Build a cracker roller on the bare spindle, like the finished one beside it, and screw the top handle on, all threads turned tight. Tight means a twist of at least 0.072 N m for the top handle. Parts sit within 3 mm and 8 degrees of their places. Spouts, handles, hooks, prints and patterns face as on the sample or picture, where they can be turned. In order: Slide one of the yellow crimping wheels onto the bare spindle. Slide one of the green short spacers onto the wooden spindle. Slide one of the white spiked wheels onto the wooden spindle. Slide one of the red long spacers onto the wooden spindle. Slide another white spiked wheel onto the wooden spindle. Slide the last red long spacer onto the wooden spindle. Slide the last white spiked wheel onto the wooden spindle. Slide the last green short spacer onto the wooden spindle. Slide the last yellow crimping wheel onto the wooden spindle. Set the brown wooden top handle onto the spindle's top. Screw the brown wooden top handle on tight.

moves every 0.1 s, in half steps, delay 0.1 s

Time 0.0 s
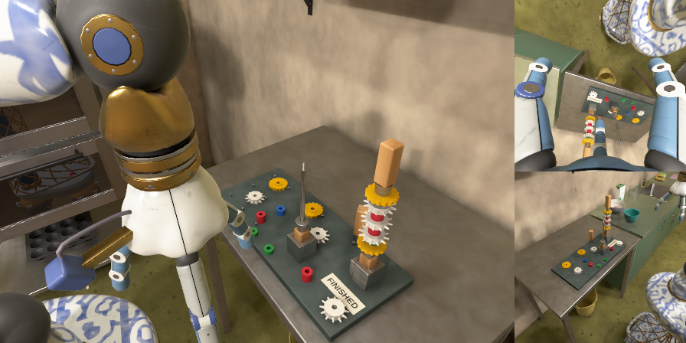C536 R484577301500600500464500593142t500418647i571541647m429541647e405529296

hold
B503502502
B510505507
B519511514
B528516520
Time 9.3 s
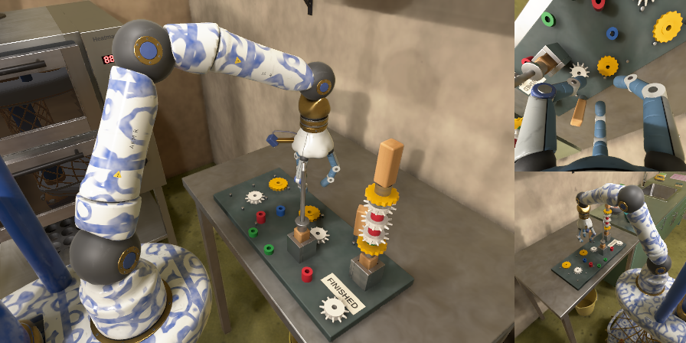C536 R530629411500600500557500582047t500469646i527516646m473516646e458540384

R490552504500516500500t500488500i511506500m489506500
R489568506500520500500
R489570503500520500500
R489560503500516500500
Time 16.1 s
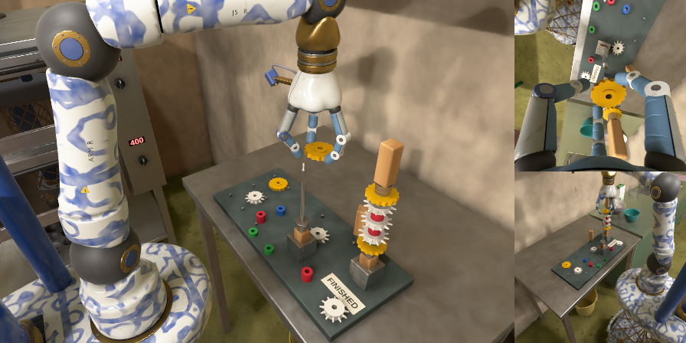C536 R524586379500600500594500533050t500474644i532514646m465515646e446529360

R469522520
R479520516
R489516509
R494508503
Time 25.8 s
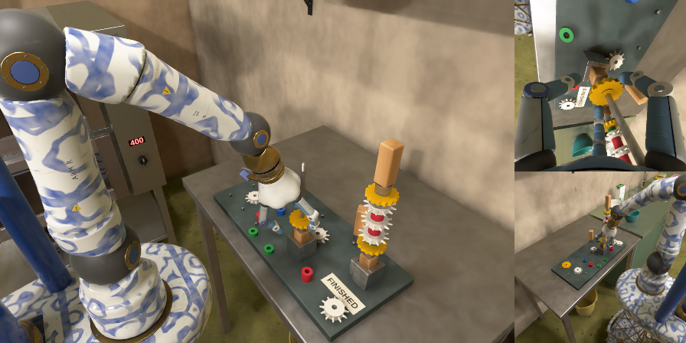C536 R519633383534593512588464531067t500459647i536520647m463519646e439528342

R479484493
R467478487499500501500i499499500
R459480488499502504500
R460506492496508513500i500499500
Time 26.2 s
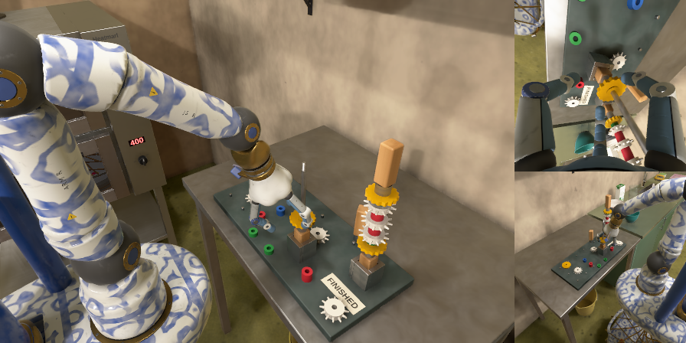C536 R513629382534593512588464531068t500458647i537522647m463521647e436529334

R466536500492514523500
R472552514492518528500
R475554520493520530500
R476548519495518528500
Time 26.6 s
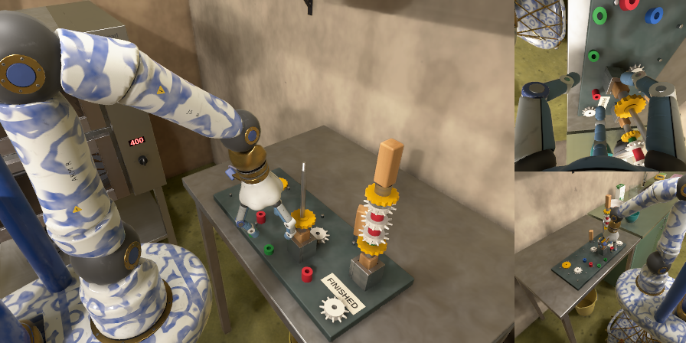C536 R505637382519598504596481522068t500458647i537521647m463521647e438528340

R480540517496514524500
R485534513499510518500
R489532509499508513500
R493526504499504507500
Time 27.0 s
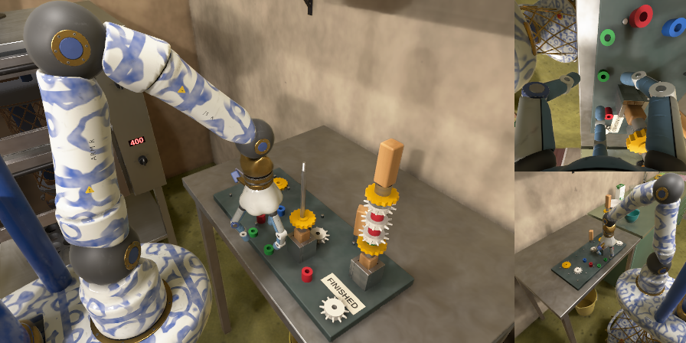C536 R501646386503600500599497512068t500458647i537521647m463521647e443529359

R499520501500502503500e506506528
R500510500e500504517
hold
hold
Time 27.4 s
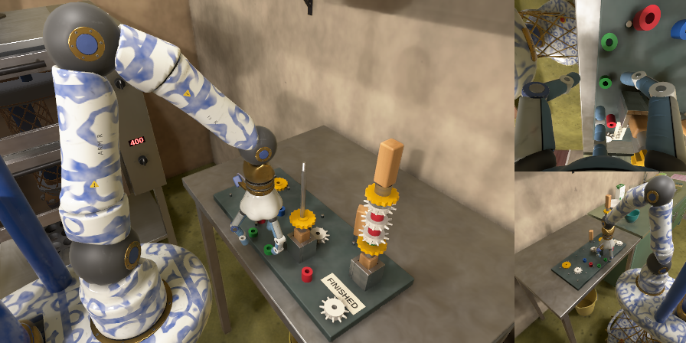C536 R500650386500600500599500511068t500458647i537521647m463521647e445531366

hold
hold
R500508500t500506500i495497500m505497500
R499516499t500511500i490495500m510494500
R499520499t500512500i489494500m510494500
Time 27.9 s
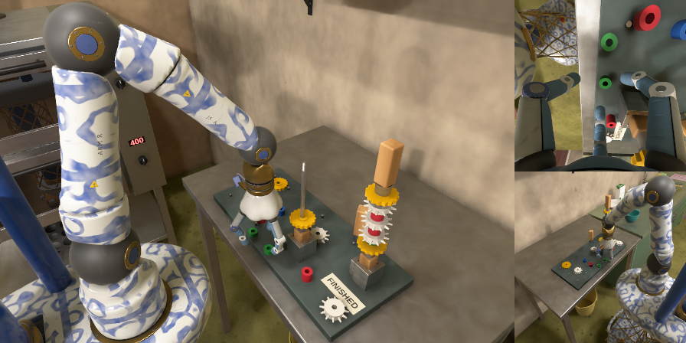C536 R500650386500600500599500511066t500460647i536520647m464521647e445531367

R501520499t500504500i493496500
R500522500t500504499i495497499m505497499
R500522500t500503500i498499500m501499500
R500518500t500501500i498499500m501499500
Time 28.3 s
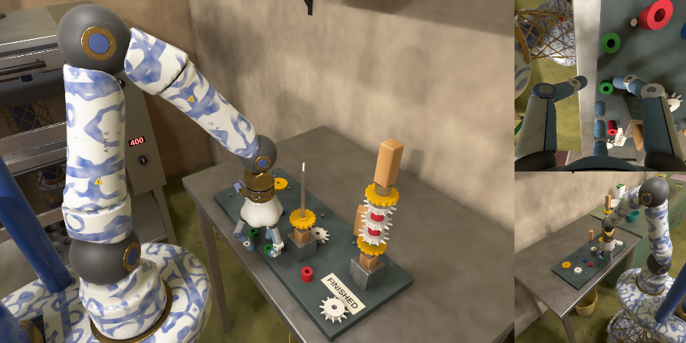C536 R500655386500600500599500511044t500470646i526515647m474515646e447532371

R500516500t500504499i494497498m505497498
R500510500t500501500i499500500m500500501
Rt500503499i497498499m503498499
Rt500500501i501500501m500500501
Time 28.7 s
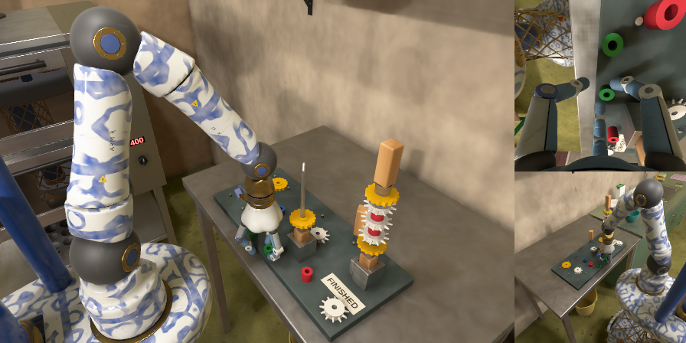C536 R500659386500600500599500511036t500473646i522513646m477513646e449533374

Rt500501500i498499500m502499500
Rt500503499i496497499m504498499
Rt500505498i494497498m506497498
Rt500505499i495497498m505497498
Ri496498499m504498499
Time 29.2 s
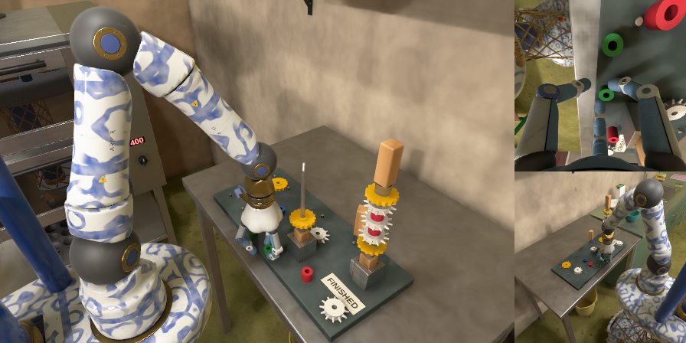C536 R500658386500600500599500511028t500477645i518510645m480511645e449533374

Rt500502500m504498499
Rt500502500i496498499m504498499
Rm504498499
hold
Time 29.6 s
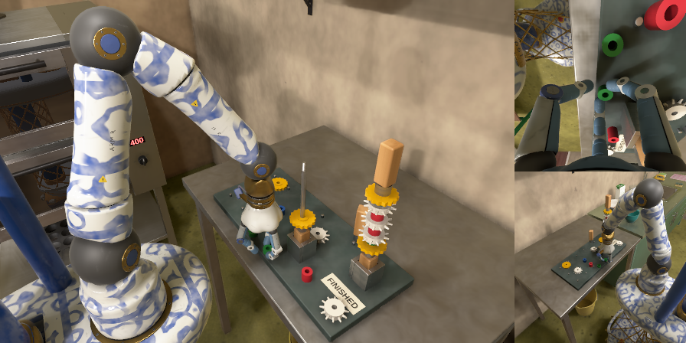C536 R500658386500600500599500511024t500480645i518509645m481509645e449533374

hold
Ri496500499
hold
hold
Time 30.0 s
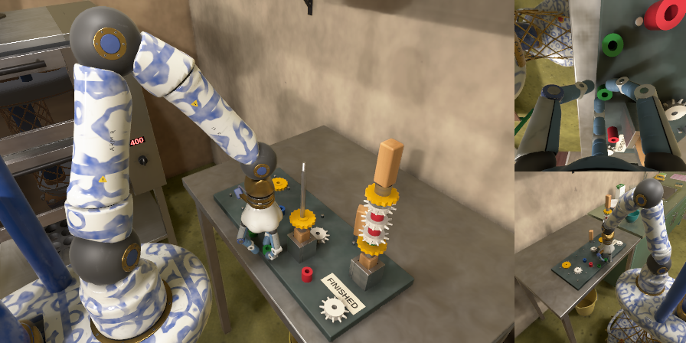C536 R500658386500600500599500511023t500481645i517508645m481509645e449533374

hold
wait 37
R500498500
R500486500
R501470499
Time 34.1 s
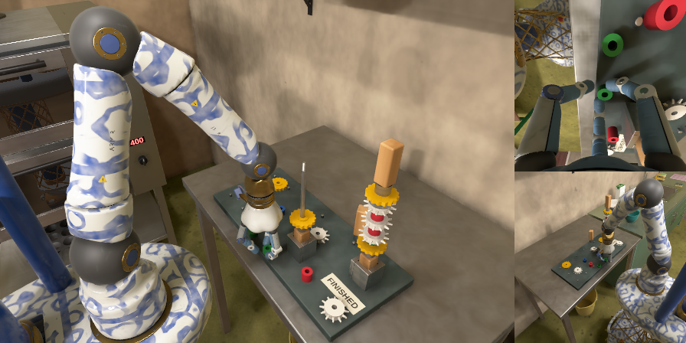C536 R500658386500600500599500511023t500481645i517508645m481509645e449533374

R503450497500498500500
R507434499501496501500
R514416497500494500500
R517402494500494500500
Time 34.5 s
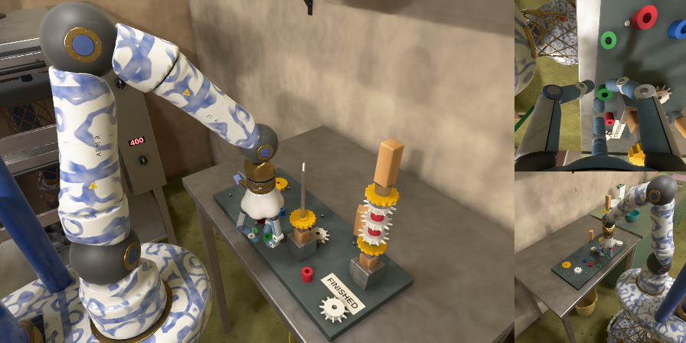C536 R501646386500600500599500513023t500481645i517508645m481509645e445530365

R517394494500492500500
R517392494499492501500
R521394496499492501500
R525394497499492501500
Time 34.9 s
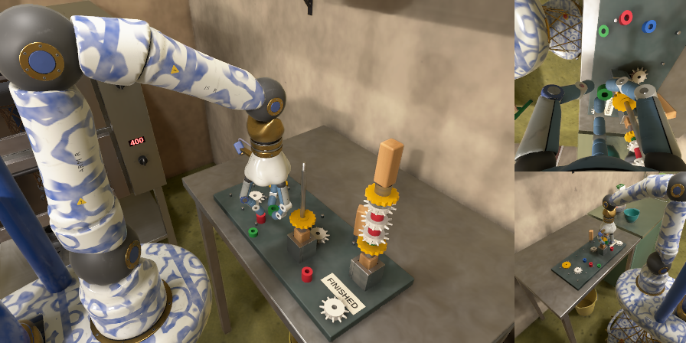C536 R505623384500600501598500518023t500481645i517508645m481509645e441528348

R527394496499492501500
R525398497500492500500
R527410498500492500500
R533426501500494500500
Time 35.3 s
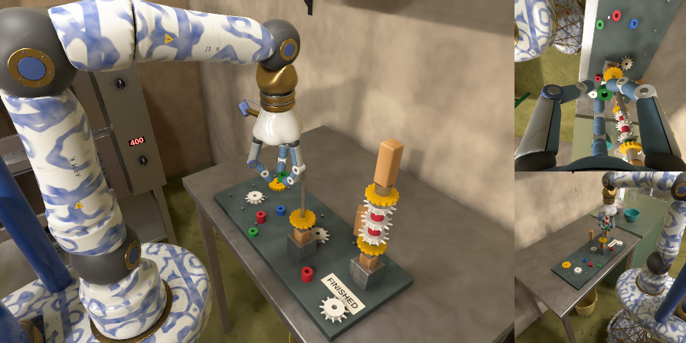C536 R511600383500600501597499524023t500481645i517508645m481509645e440528344

R540448503499496501500
R541470504499496501500
R531492503500496500500
R517504503
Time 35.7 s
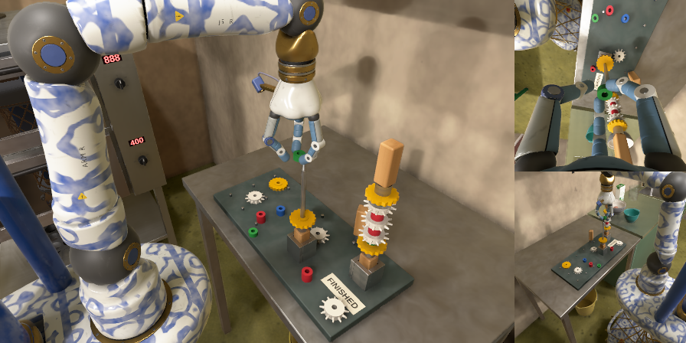C536 R519591384500600500596500527023t500481645i517508645m481509645e443528353

R508506500
hold
hold
hold
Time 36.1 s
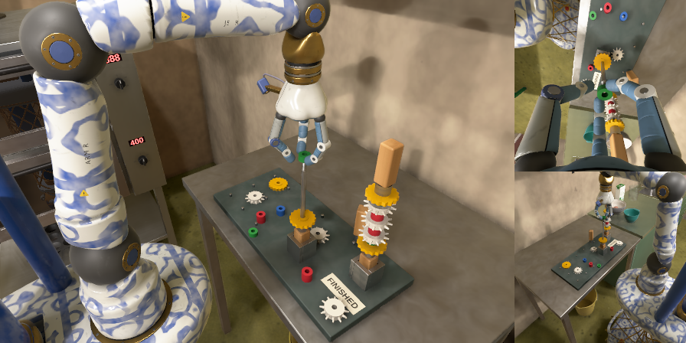C536 R520591384500600500596500528023t500481645i517508645m481509645e444529356

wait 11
R499504501
R499506501
R500506503
R500506503
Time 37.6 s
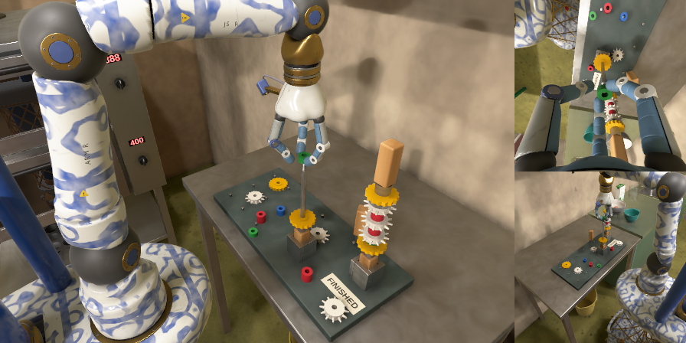C536 R520592384500600500596500528023t500481645i517508645m481509645e444529356

R500508500
R500508500
R500510500
R500510500
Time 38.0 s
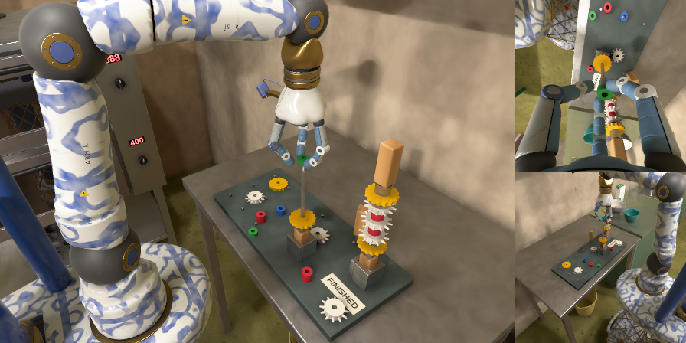C536 R520594384500600500596500528023t500481645i517508645m481509645e444529356

R500510500
R500510500
R500508500
R500508500
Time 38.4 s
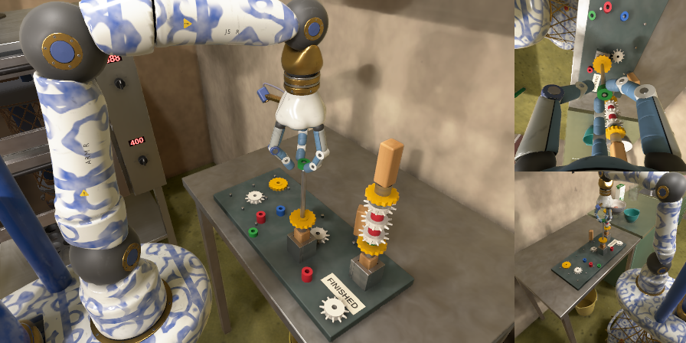C536 R520596384500600500596500528023t500481645i517508645m481509645e444529357

R500510500
R500508500
hold
R500496500
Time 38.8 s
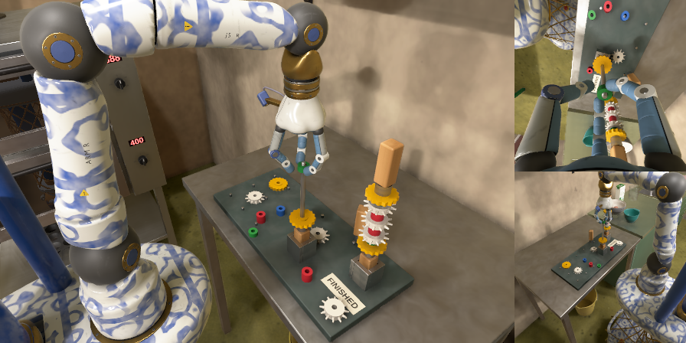C536 R520598384500600500596500528023t500481645i517508645m481509645e444529357

hold
hold
hold
hold
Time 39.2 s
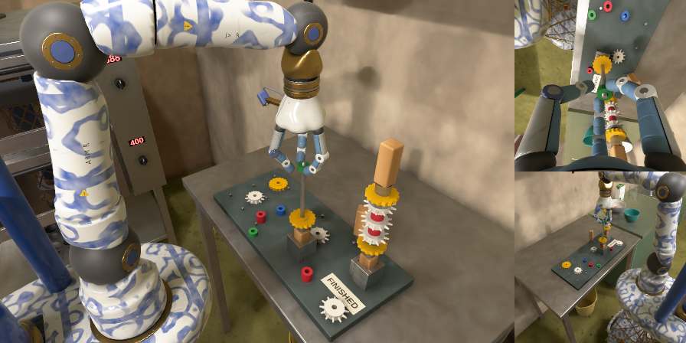C536 R520598384500600500596500528023t500481645i517508645m481509645e444529357

hold
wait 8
R500496500
R500494500
hold
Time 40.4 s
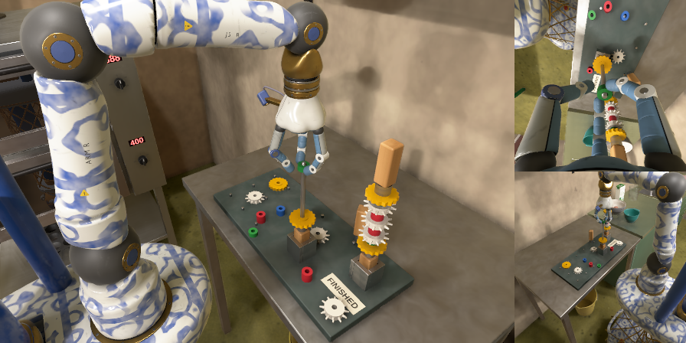C536 R520597384500600500596500528023t500481645i517508645m481509645e444529357

R500498500
hold
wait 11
R500500500499500499500
R501500499500500494500
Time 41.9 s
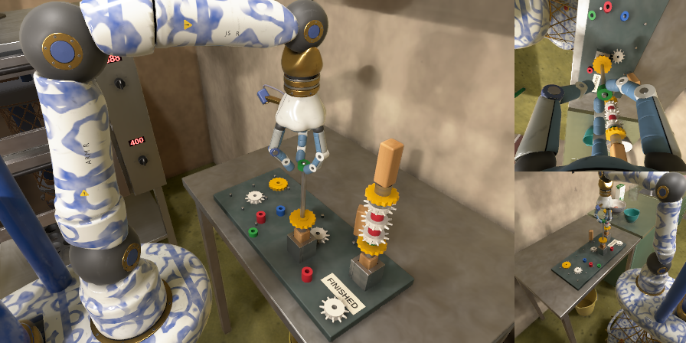C536 R520597384500600500596500528023t500481645i517508645m481509645e444529357

hold
R499502499
R500506500
R500508500
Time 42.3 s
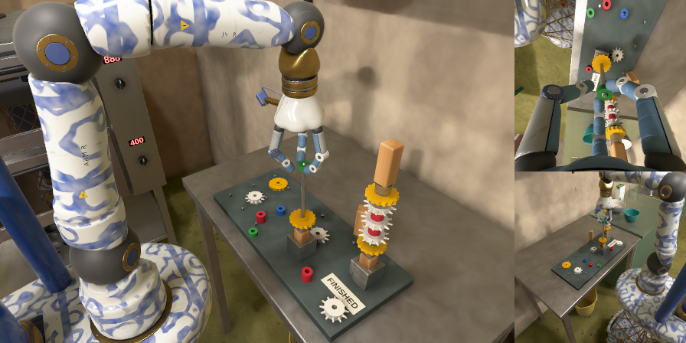C536 R520597384502600500596498528023t500481645i517508645m481509645e443529355

hold
hold
hold
hold
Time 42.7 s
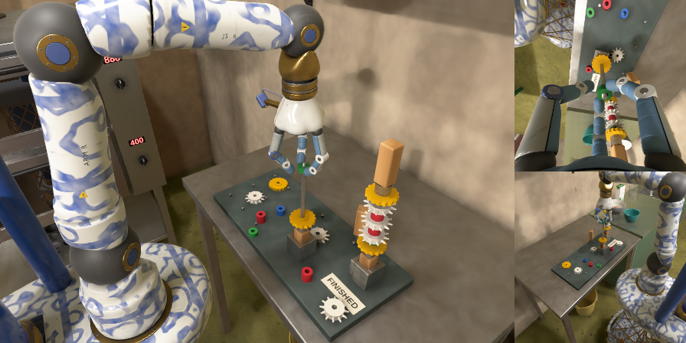C536 R520598384502600500596498528023t500481645i517508645m481509645e443529355

hold
hold
R500518500
R500538500500500497500
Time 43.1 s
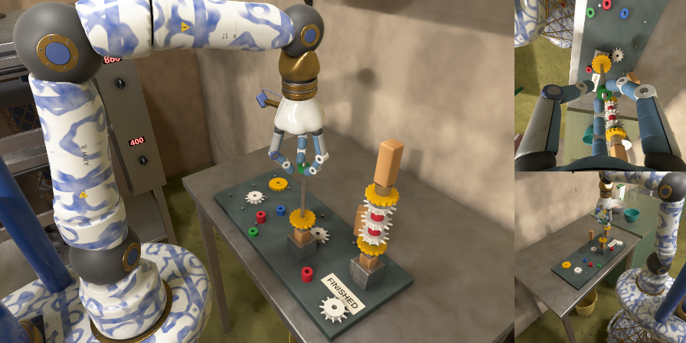C536 R520599384503600500596497528023t500481645i517508645m481509645e443529355

R499542499503500489500
R497538497507500479500
R496534496508500474500
R496532499508500472500
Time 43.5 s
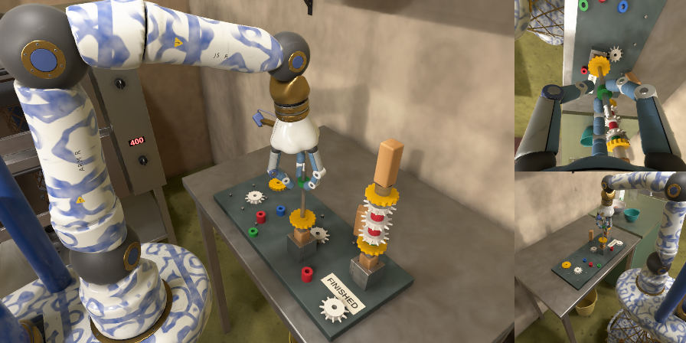C536 R520608384513599503595487527023t500481645i517508645m481509645e441528349

R497530500510500470500
R499532499510500470500
R499542499507500476500
R497550500506500483500
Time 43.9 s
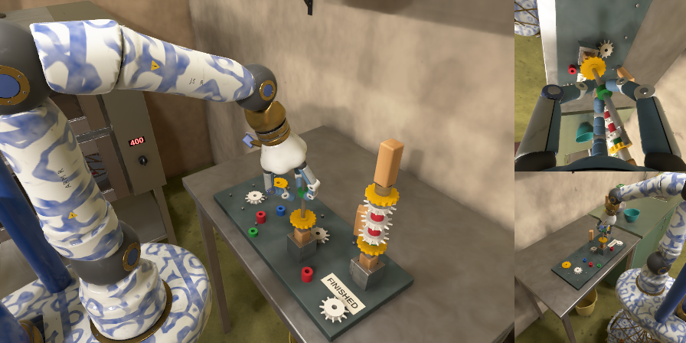C536 R520615384534594510590465526023t500481645i517508645m481509645e437528336

R497552500
R499548499
R500536500500500500500
R500524500
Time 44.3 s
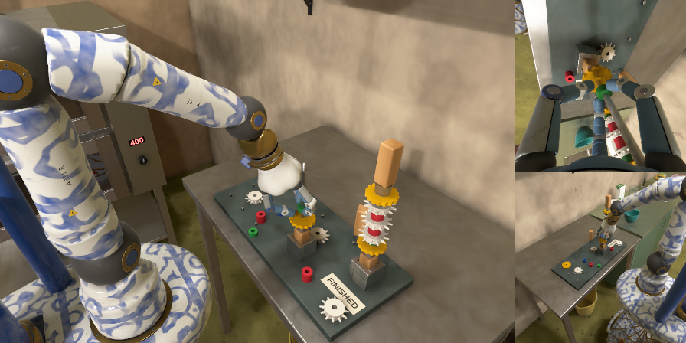C536 R520626384539591511588460525023t500481645i517508645m481509645e437528338

R501512499
hold
hold
hold
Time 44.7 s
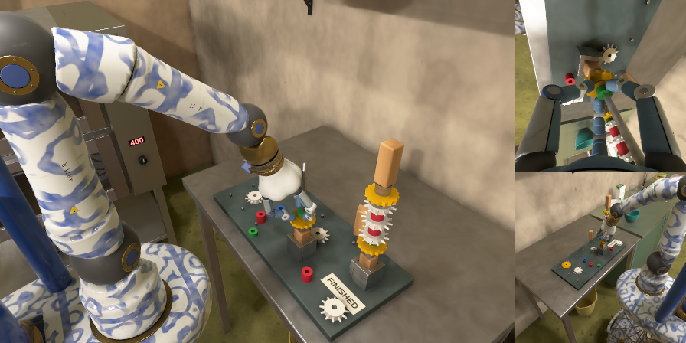C536 R520628384539591511588460525023t500482645i517508645m481508645e437528340

hold
hold
hold
R500500500
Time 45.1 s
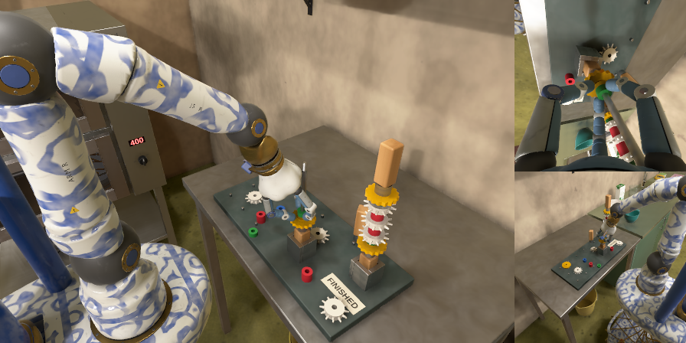C536 R520628384539591511588460525022t500482645i517508645m481508645e437528340

hold
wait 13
Rt500499500i497500499m504500499
Rt500492501i504504500m497504500
Rt500481502i515510502m487510502
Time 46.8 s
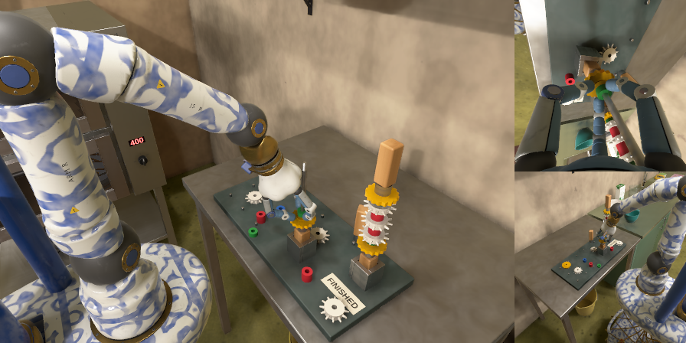C536 R520628384539591511588460525023t500482645i517508645m481508645e437528340

Rt500476502i520513502m481513502
Rt500477502i516510501m484510501
R499502499t500485501
R491492497t500496500
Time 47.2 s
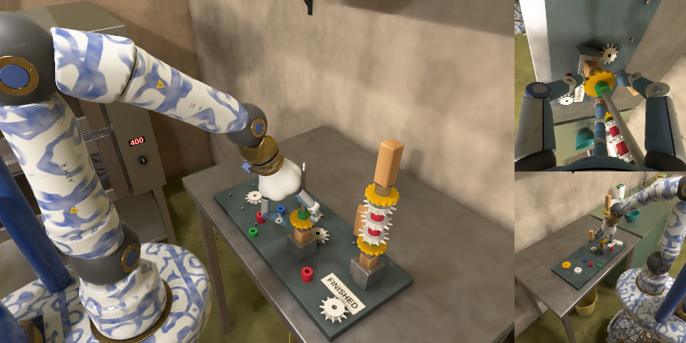C536 R520628384539591511588460525064t500459647i535519647m465520647e437528340

R482484496t500501500
R469478495
R460476497499502501500
R461488523499508504500
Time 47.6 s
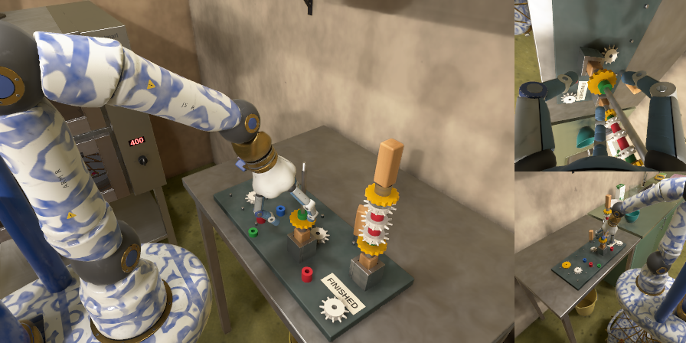C536 R516625383539591511588459525072t500456647i538522647m462522647e434529334

R466504554499516510500
R478516579496522516500
R494518589496524518500
R525522580500526520500
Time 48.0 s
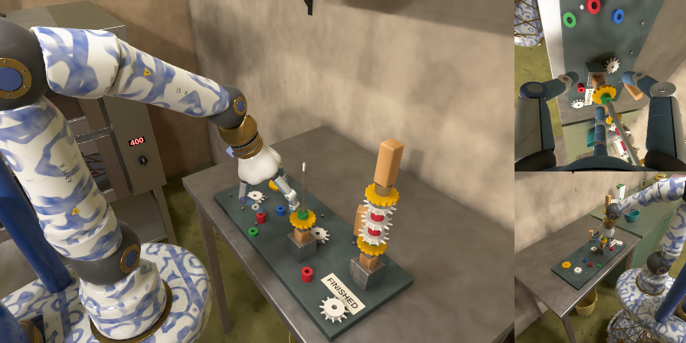C536 R509625393534594505593466516072t500456647i538522647m462522647e436528340

R556526563500528520500
R578532535500528520500
R586540509503528520500e564538603
R579548488504526518500
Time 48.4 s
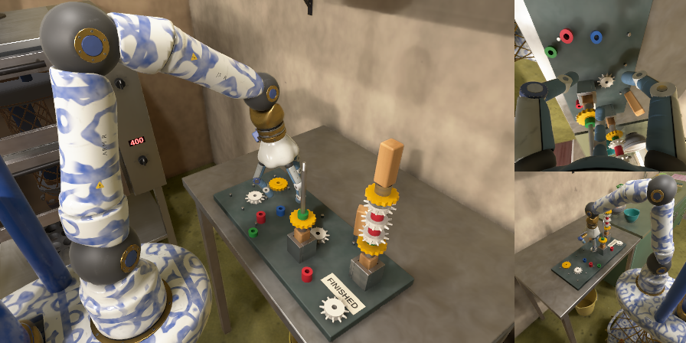C536 R519631407520598498598480496072t500456647i538522647m462522647e447531367

R565554474504524516500
R551546469506524514500
R538536470506520511500
R528532477503516508500
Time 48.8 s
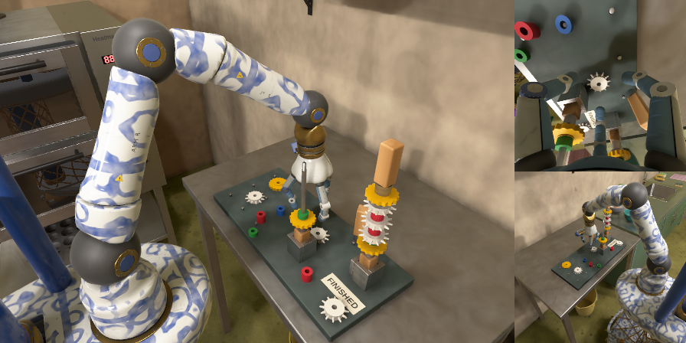C536 R533642403506600498597494477072t500456647i538522647m462522647e461540381

R520530486501512507500
R511524491
R503518494
R500508497
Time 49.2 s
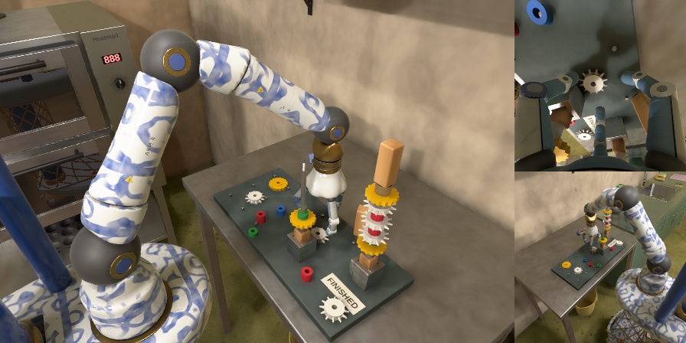C536 R537649399500600500595500468072t500456647i538522647m462522647e469544383

hold
hold
hold
hold
R500514500500502500500
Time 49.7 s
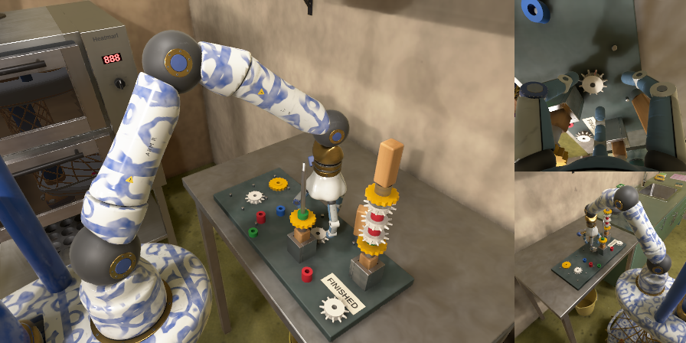C536 R537650399500600500595500468072t500456647i538522647m462522647e469544383

R501526501
R501532501
R501530501
R500526500
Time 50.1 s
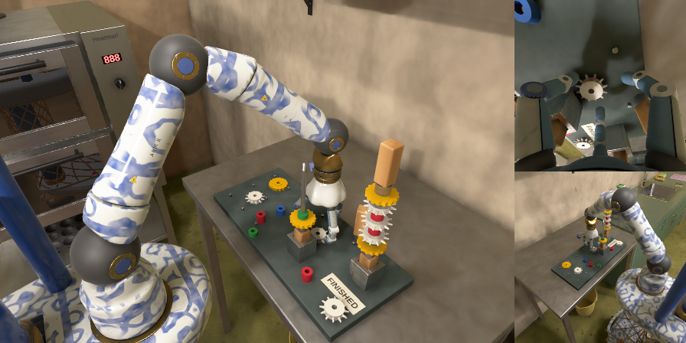C536 R537655399500600500595500467072t500456647i538522647m462522647e471546384

R500518500
R500508500
hold
hold
Rt500506500i495497500m505497500
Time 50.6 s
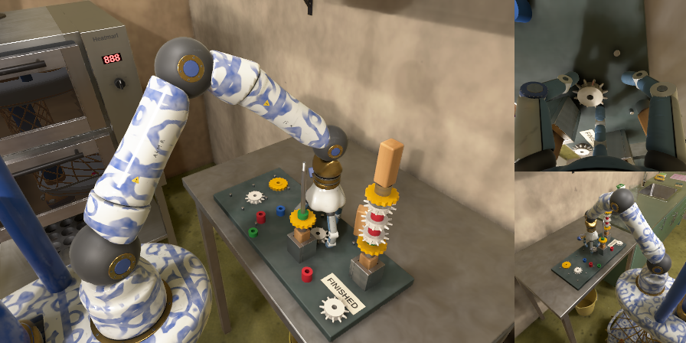C536 R537658399500600500595500468072t500456647i538522647m462522647e473548385

Rt500511500i490495500m510494500
Rt500512500i489494500m511494500
Rt500512500i489494500m511494500
R499502501t500500499i489494500m511493500
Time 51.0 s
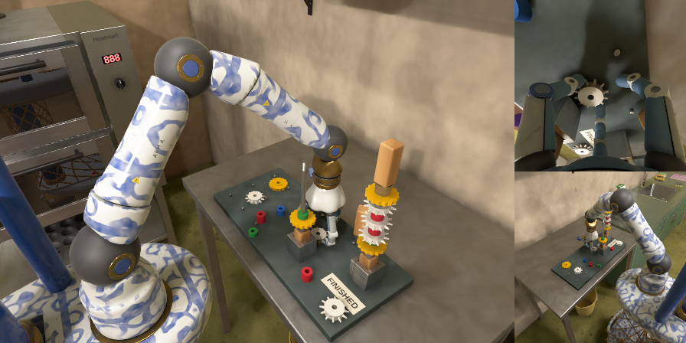C536 R537658399500600499595500467054t500466647i529517647m468519647e472548385

Rt500502499i499499499m503497498
Rt500506498i498499498m507495497
Rt500511498i495497497m510493496
R500490500t500511497i493496497m512492496
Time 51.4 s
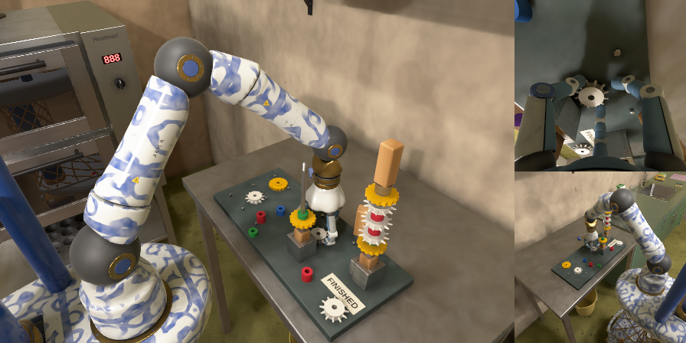C536 R537658399500600499595499467048t500467647i523513645m469519647e472548386

R500472500i493496497m513490496
R500454500503496500500t500509497m511488496
R499438501500490500500t500509497
R497422500500484500500t500510497i499499500
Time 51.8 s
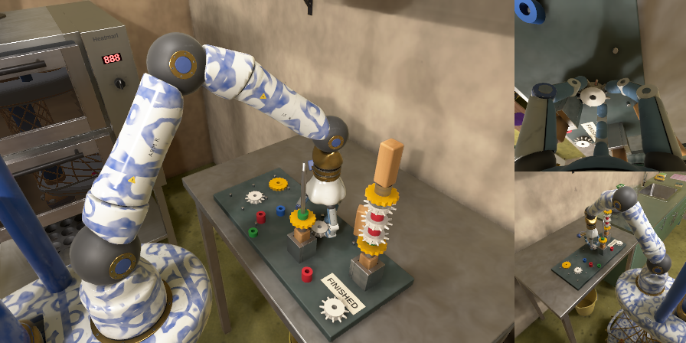C536 R537651399500600500595500470039t500470646i516509642m473520646e470545384

R496410501500478500500
R493404499500476500500m509487496
R490400499499476501500
R487400496499476501500
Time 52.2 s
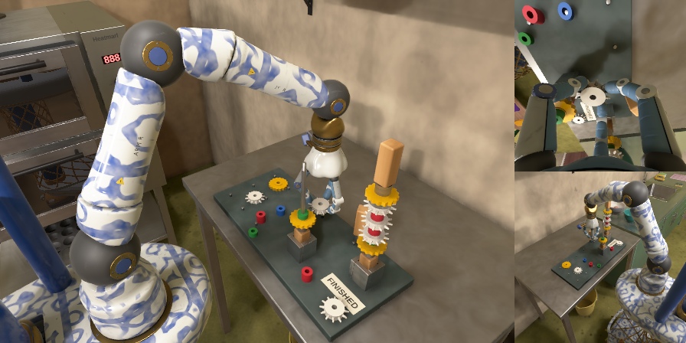C536 R536631399501600500599499485038t500470646i515509642m473520646e464539377

R484400490500476500500
R482400487500476500500i499500500m509486496
R482402487499476501500
R483404492499476501500
